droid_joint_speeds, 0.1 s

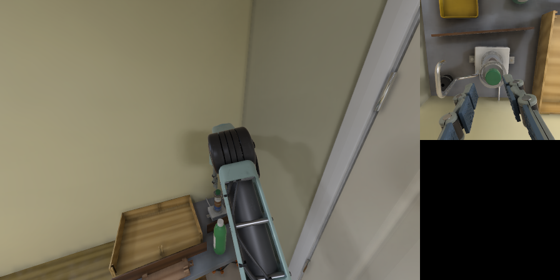R joints -10 39 -21 73 14 70 140, 617 -25 231, 0 0 -100, -48 88 0, 42. Torso joints 442. Base. Camera 11 120 741, 91 -14 -38, -15 -99 0

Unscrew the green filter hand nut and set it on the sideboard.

[-0.08, 0.04, -0.11, -0.02, 0.05, 0.02, 0.44, 0.70, 0.000, 0.000, 0.000, 0.00]
